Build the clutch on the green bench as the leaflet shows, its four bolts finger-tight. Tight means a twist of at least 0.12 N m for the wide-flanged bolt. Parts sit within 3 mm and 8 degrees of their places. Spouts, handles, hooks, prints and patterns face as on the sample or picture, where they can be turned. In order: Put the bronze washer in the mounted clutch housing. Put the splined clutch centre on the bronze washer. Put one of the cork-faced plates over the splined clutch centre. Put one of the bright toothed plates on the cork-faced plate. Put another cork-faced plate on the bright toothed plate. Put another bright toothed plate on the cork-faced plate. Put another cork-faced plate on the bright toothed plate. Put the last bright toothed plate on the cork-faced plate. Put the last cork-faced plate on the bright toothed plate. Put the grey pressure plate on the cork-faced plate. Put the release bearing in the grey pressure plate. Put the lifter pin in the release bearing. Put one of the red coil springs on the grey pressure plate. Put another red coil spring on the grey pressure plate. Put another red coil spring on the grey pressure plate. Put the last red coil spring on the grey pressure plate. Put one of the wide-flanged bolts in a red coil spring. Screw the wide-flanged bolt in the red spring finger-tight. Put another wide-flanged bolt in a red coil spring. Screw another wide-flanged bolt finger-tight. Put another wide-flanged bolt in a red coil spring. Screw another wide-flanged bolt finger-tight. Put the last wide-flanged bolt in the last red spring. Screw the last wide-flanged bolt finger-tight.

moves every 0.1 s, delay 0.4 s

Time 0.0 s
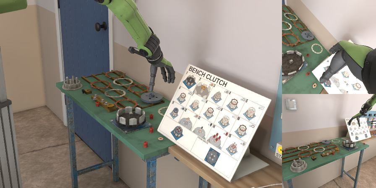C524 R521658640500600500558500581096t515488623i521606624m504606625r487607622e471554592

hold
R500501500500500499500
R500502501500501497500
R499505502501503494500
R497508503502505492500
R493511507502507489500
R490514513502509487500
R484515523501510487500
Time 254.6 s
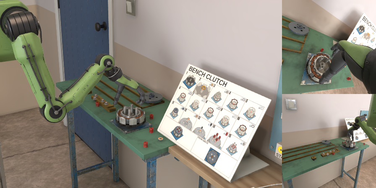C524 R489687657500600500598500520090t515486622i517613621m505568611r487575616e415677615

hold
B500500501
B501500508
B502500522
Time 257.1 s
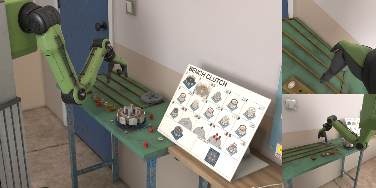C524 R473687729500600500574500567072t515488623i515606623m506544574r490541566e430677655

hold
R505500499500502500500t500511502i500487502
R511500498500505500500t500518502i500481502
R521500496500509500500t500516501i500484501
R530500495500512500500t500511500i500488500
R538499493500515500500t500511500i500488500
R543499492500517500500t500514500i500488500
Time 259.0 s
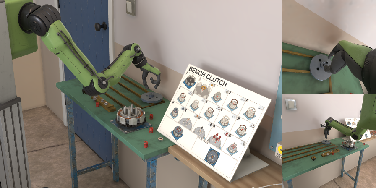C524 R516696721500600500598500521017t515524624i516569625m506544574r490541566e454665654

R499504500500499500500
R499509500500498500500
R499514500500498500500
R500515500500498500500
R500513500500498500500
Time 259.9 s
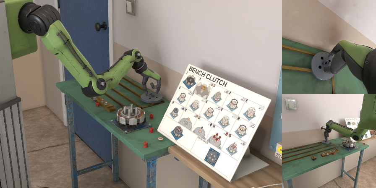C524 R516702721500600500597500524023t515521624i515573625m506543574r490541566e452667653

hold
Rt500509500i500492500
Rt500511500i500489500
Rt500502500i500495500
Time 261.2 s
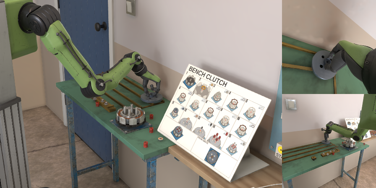C524 R516705721500600500597500525010t515529624i517566625m506543571r490541563e452667653

R500498500
R501495500m500500497r500501498
R501492500500501500500
R500489501t503523492i503477492m500501498r500501498
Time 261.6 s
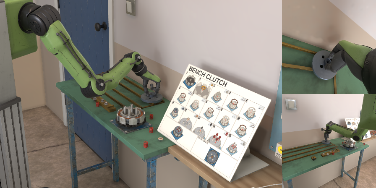C524 R516705721500600500597500525010t514529624i516565625m506543567r490541559e452667653

R499489500500502500500
R500491500
R500495500
hold
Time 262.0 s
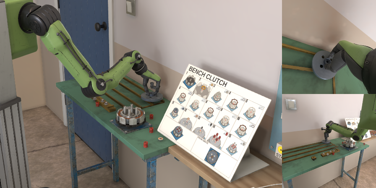C524 R516703721500600500597500524010t515530624i516566625m506544564r490542557e452667653

hold
R500496500
R500492500500501500500
R499487500
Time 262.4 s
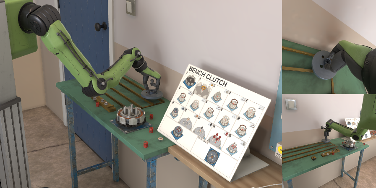C524 R516700721500600500597500523010t515530624i516566625m506544563r490543556e453666653

R497482501500502500500
R492473505500500500500
R484467509500497500500
R472471515500491500500
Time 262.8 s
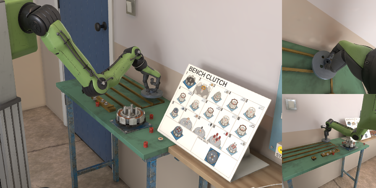C524 R516698721500600500598500522010t515530624i516566625m506544563r490543556e453666654

R463479520501486500500
R460487522501483500500
R461494521500483500500
R461498521500482501500
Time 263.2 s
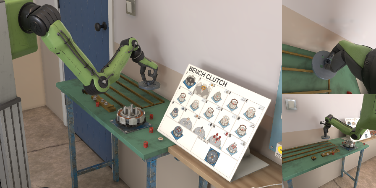C524 R511686723500600500597500524010t515530624i516566625m506544563r490543556e454665656

R461500521500482501500
R461500521500482500500
R461500521500482500500
R461500521501482500500
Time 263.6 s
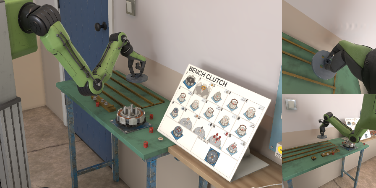C524 R495682732501600500588499547010t515530624i516566625m506544563r490543556e447669661

R461500521501482500500
R462500521500482501500
R462500521500482501500t504523492m500501500
R464499520500483501500
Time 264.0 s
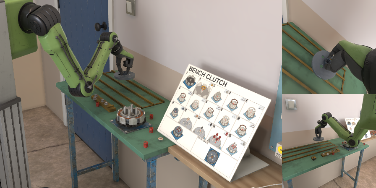C524 R479682740500600500573500568010t515530624i516566625m506544563r490543556e436673666

R467499517500485501500
R476499513501489500500
R485500508501493500500
R493500504
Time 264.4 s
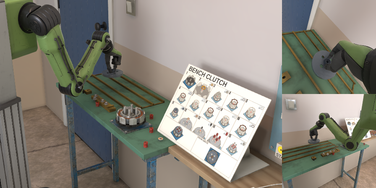C524 R464682749500600501553499585011t516530624i516566625m506545563r490543556e424674674

hold
hold
R499499500
hold
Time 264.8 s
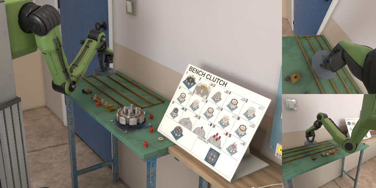C524 R455682753500600501540499592011t516530624i516566625m506545563r490543556e416674679

hold
B500500497
B499500489
B498500477
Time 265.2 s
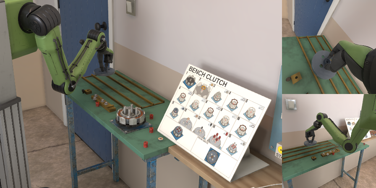C524 R455682754499600501540499592011t516530624i516566625m506545563r490543556e415674679

B498500465
B497500454
R501500499 B496500444
B495500435
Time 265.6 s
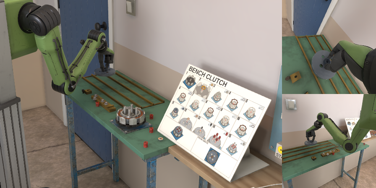C524 R456682752499600501542499591011t516530624i516566625m506545563r490543556e415674678

B495500428
B495500424
B495500422
R500499500 B495500420
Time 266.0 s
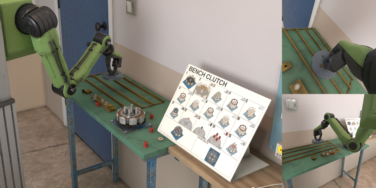C524 R468682736500600501554499584011t516530624i516566625m506545563r490543556e417674670

B494500420
B494500422
B495500427
B496500434
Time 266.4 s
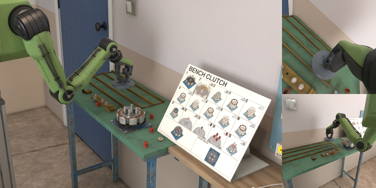C524 R482682708500600501572499570011t516530624i516566625m506545563r490543556e418674656

B496500442
B496500452
B497500462
B498500474
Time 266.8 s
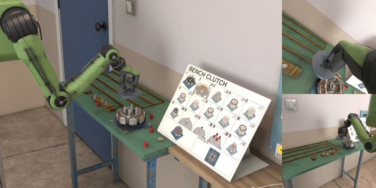C524 R489682678500600501585499552011t516530624i516566625m506545563r490543556e415674641

R500500501 B499500486
R500500502
hold
hold
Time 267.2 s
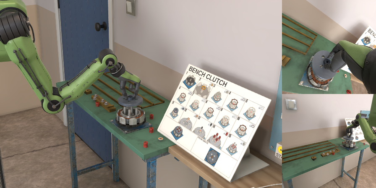C524 R490682660501600501592499540011t516530624i516566625m506545563r490543556e411674632

hold
hold
R500501500
R500503499
